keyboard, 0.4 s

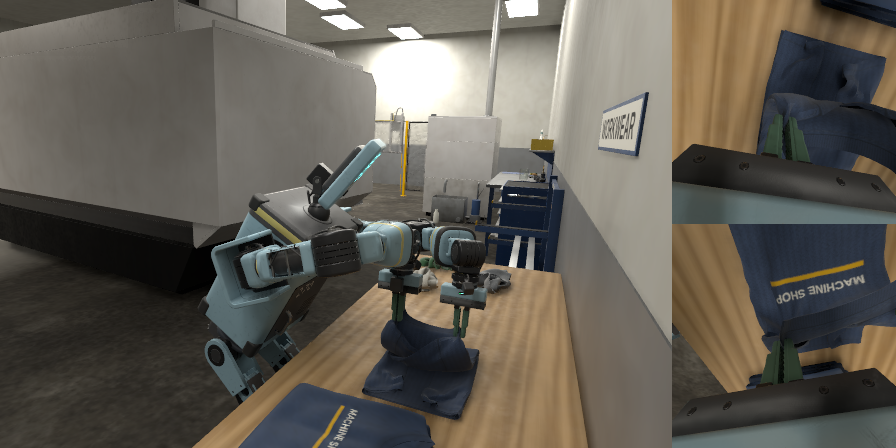R 179 483 1098, -5 99 -10, 91 0 -42, 3. L 335 499 1040, -6 99 -14, -90 0 43, 7. Base. Camera 1449, 0 20 98, 100 -2 0

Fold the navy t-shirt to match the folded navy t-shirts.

R> d11 w31 q1 x3 L> d12 w34 q1 B 5 -24 -1.0
